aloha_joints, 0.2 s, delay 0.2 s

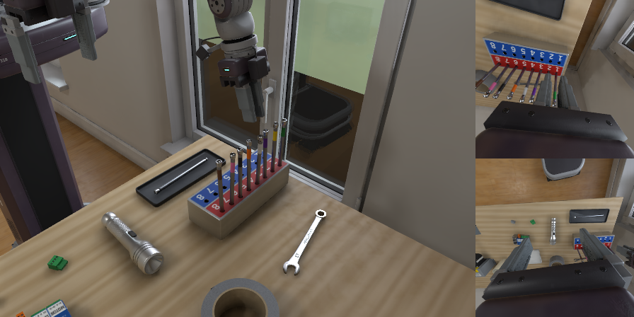R joints -7 15 6 103 0 55 7, 434 -142 325, 0 0 -100, 0 100 0, 94. L joints -6 50 12 69 -1 33 1, 623 128 164, 27 -2 -96, 11 99 1, 17. Torso joints 745. Camera 993 -480 581, -45 66 -60, 83 56 0
[-0.110, 0.876, 0.207, 1.211, -0.013, 0.575, 0.009, 0.18, -0.126, 0.269, 0.107, 1.805, -0.002, 0.960, 0.127, 1.00, 0.745]

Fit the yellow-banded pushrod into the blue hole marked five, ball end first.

[-0.136, 0.953, 0.184, 1.123, -0.020, 0.565, 0.037, 0.18, -0.126, 0.268, 0.107, 1.805, -0.001, 0.961, 0.126, 1.00, 0.745]
